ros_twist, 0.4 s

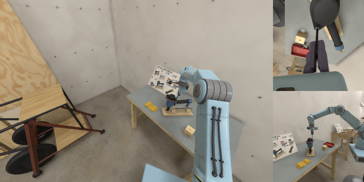R 683 78 1088, -1 0 -100, 100 9 -1, 4. Camera 20 214 1582, 73 27 -63, 34 -94 0

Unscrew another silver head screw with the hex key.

twist: {linear: {x: 0.006, y: 0.010, z: 0.000}, angular: {x: 0.02, y: 0.01, z: 2.01}}
gripper: {position: 0.000}
